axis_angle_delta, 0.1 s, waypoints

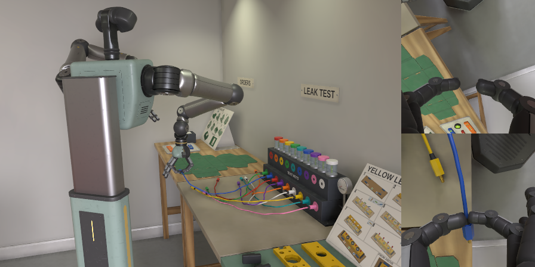R 358 -146 71, -4 4 -100, -61 79 5, 1, tips 0 -11 127, 23 83 143, 0 7 131, -23 83 143. L 433 121 318, 0 0 -100, -10 100 0, 20, tips 0 20 129, 23 -103 129, 0 -18 131, -23 -102 129. Base. Camera -1258 -883 628, 91 35 -20, 35 -94 -4

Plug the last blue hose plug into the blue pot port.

right position: -0.6 -1.0 1.7; rotation: 0.57 -0.37 0.73 0.4; gripper: 0.0; thumb: 0.0 1.2 -0.6; index: 0.0 0.0 0.0; middle: 0.0 -2.2 -1.6; ring: 0.0 0.0 0.0
left position: 0.0 0.0 0.0; gripper: 2.1; thumb: 0.0 0.0 0.0; index: 0.0 0.0 0.0; middle: 0.0 -0.1 0.0; ring: 0.0 0.0 0.0
base: 0.0 0.0 0.1
